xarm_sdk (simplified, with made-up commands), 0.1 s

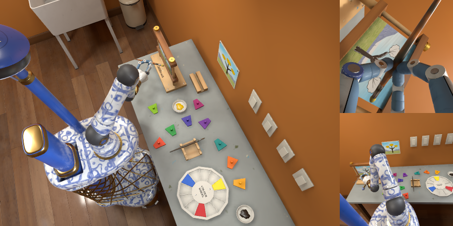R 437 379 996, 71 70 -10, 0 15 99, 4, tips 0 -14 145, 5 6 142, -5 6 142. Base. Camera 310 -584 2285, 9 42 -90, 93 -36 -8
arm.set_servo_cartesian([436.5, 379.1, 995.6, 96.0, 6.0, 135.0])
arm.set_gripper_position(25)
arm.move_thumb(0.0, -13.6, 145.2)
arm.move_index(5.3, 6.4, 142.4)
arm.move_middle(-5.3, 6.4, 142.5)
base.move(0.0, 0.0, 0.0)

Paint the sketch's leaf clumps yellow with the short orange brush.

arm.set_servo_cartesian([443.1, 385.7, 994.3, 96.0, 5.8, 135.0])
arm.set_gripper_position(35)
arm.move_thumb(0.0, 5.6, 133.9)
arm.move_index(-11.3, -6.5, 127.9)
arm.move_middle(11.4, -6.8, 128.7)
